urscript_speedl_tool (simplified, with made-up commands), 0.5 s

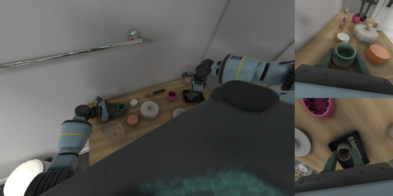R 293 534 447, 0 100 0, 23 0 97, 40. L -165 567 358, 83 39 40, 43 0 -90, 61. Base. Head -30 52. Camera 582, 0 79 61, 100 0 0

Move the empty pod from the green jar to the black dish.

right: speedl(in_tool([0.000, 0.000, 0.003, 0.00, 0.00, 0.00]), a=5)
right: rq_move(125)
left: speedl(in_tool([0.000, 0.000, 0.000, 0.00, 0.00, 0.00]), a=5)
left: rq_move(136)
set_base([0.000, 0.000, 0.000])
set_head([0.00, 0.00])
